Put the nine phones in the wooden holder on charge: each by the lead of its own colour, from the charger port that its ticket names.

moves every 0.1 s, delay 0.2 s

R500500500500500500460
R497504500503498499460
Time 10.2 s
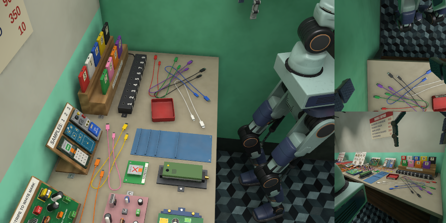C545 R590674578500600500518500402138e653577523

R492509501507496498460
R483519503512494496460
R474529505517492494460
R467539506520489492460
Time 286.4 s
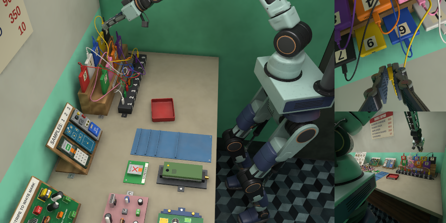C545 R436688574418555512481493402011e568603550

R487523508503498503500
R493514500
hold
hold
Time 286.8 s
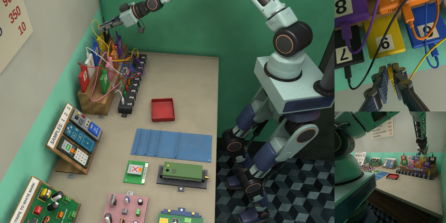C545 R429697583413548510488500401011e566619565

hold
R501505499500501496500
R501507498499503494500
R500505497
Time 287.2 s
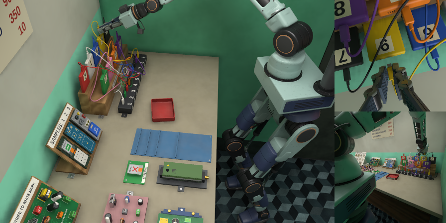C545 R429698582413549510488500401011e565620565

R500503499500501498500
R501504501
R500504500
R500506500
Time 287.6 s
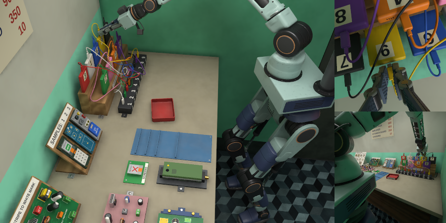C545 R429701582416554512486500401011e562618560

R501509500
R501512499
R501515499
R501518499
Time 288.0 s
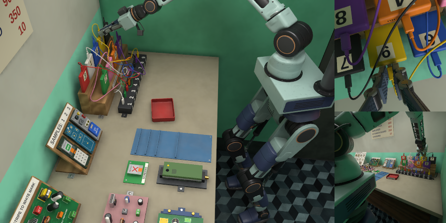C545 R429701582416552512485500401011e562619561

R501519499
R502520499
R502521499
hold
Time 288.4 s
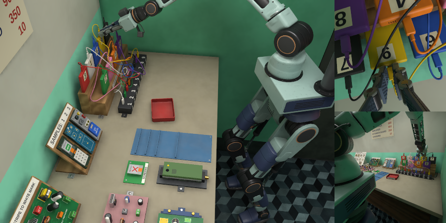C545 R429703582415551513485500401012e561620562

R501517499
R501513499
R500509499
R500505499
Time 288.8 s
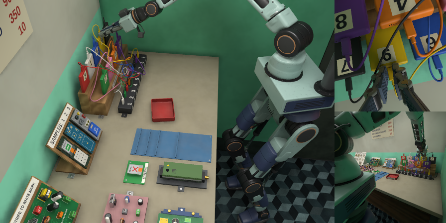C545 R429703582415551512486500401011e561621562

R500503499
R500501499
hold
hold
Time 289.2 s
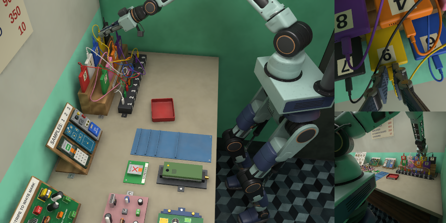C545 R429703582416553512486500401011e561620561

R499501499500500500510
hold
hold
hold
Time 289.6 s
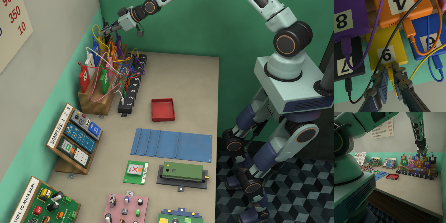C545 R429703582416553512485500401015e561619561

R502498500
R509492499
R519485497500500499500
R531484493500500497500
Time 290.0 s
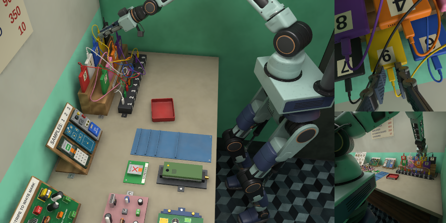C545 R430703581416554512485500401021e561619561

R541489488499499495514
R547502481498498492500
R551515475498498489530
R552523470497499487500
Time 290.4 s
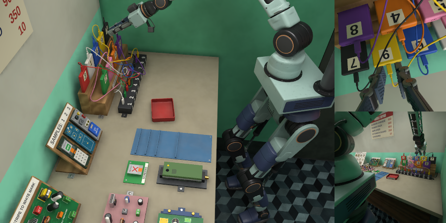C545 R444697577419558511486500401024e570608559

R553524468497500486525
R554523469497500486500
R554522470498501487513
R551522474499501489500
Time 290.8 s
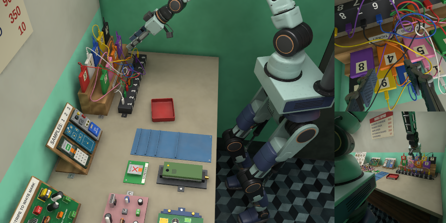C545 R467706564431572508487499401063e578597551

R545521477500501491500
R536518483500501493500
R524512488500501496500
R512506494500500497500
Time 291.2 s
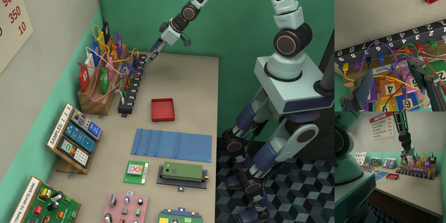C545 R487715553441581508486500401070e581590540

hold
R500501500
hold
hold
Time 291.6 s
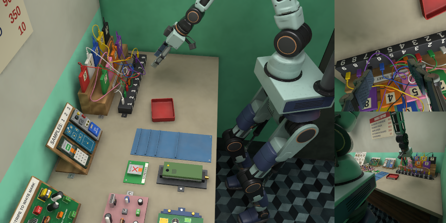C545 R492717551444582508486500401070e582589537

hold
hold
hold
hold
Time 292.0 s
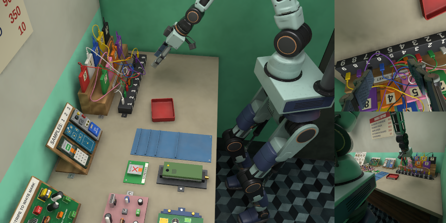C545 R492717551444583508486500401071e582589537

hold
hold
hold
hold
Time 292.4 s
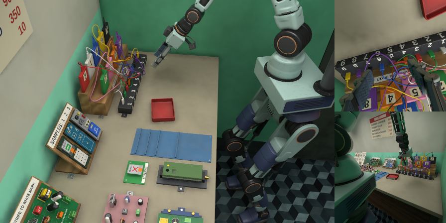C545 R492717551444583508486500401071e581589537

done
